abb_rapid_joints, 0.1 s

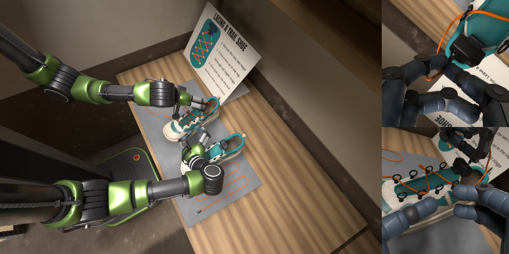R joints 16 2 81 55 -108 -33, 505 -120 141, 50 83 -25, 81 -34 48, 15, tips 0 -16 129, 12 15 131, -12 15 131. L joints -38 9 92 -33 -91 -14, 583 -45 173, 76 -23 -60, -20 80 -56, 0, tips 0 6 144, 12 -6 144, -12 21 97. Torso joints 743. Base. Camera 356 -367 800, 19 36 -91, 88 -47 0
T_ROB_R: MoveAbsJ [16.3,1.9,80.9,55.4,-107.9,-33.4], vmax, fine, tool0;
T_ROB_R: g_MoveTo 14.6;
T_ROB_R: Set_thumb [0.0,-16.4,129.4];
T_ROB_R: Set_index [11.5,15.3,130.7];
T_ROB_R: Set_middle [-11.5,15.3,130.7];
T_ROB_L: MoveAbsJ [-38.1,8.9,91.9,-33.3,-90.5,-14.2], vmax, fine, tool0;
T_ROB_L: g_MoveTo 0.0;
T_ROB_L: Set_thumb [0.0,6.0,144.3];
T_ROB_L: Set_index [11.5,-5.8,144.2];
T_ROB_L: Set_middle [-11.5,21.1,97.5];
Set_torso [743.1];
Set_base [0.0,0.0,0.0];

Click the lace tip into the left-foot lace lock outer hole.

T_ROB_R: g_MoveTo 14.9;
T_ROB_R: Set_thumb [0.0,-16.5,129.4];
T_ROB_R: Set_index [11.5,15.6,130.4];
T_ROB_R: Set_middle [-11.5,15.7,131.1];
T_ROB_L: MoveAbsJ [-38.1,9.0,91.3,-33.3,-90.1,-14.0], vmax, fine, tool0;
T_ROB_L: Set_thumb [0.0,12.4,145.7];
T_ROB_L: Set_index [11.5,4.4,142.0];
T_ROB_L: Set_middle [-11.5,21.3,97.3];
Set_base [-0.1,0.0,0.0];
